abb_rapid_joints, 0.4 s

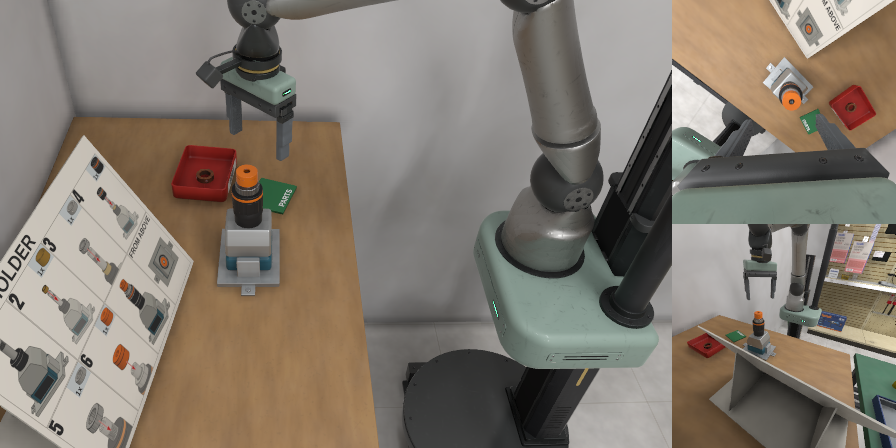R joints -3 19 -6 86 2 74 129, 558 -12 273, 0 0 -100, 74 -67 0, 90. Torso joints 460. Camera 528 818 868, -9 -73 -68, -100 6 7
MoveAbsJ [-3.3,19.3,-6.3,86.4,2.4,74.5,128.6], vmax, fine, tool0;
g_MoveTo 89.8;
Set_torso [460.3];

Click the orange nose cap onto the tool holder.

MoveAbsJ [-4.1,11.4,-6.6,92.7,1.5,76.3,129.1], vmax, fine, tool0;
